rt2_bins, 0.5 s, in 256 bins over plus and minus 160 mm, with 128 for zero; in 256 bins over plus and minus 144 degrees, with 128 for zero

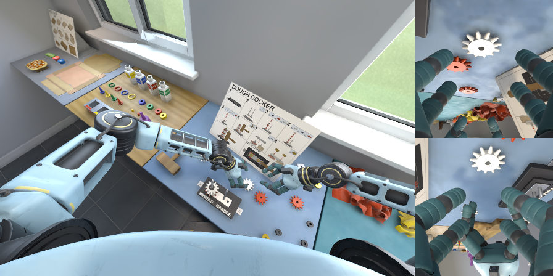R 334 -227 122, 18 56 -81, -95 31 1, 32, tips 18 -25 131, 19 24 131, -19 25 131, -19 -24 131. L 352 -134 76, -6 -52 -85, 99 -11 0, 58, tips 19 37 131, 19 -36 131, -19 -37 131, -19 37 131. Base. Camera 124 2 702, 56 4 -83, 6 -100 0

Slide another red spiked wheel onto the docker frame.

0 142 23 108 117 134 75 183 128 128 128 128 128 128 128 128 128 128 128 128 87 74 114 126 128 128 124 128 128 128 128 128 128 128 128 128 128 128 128 128 128 128
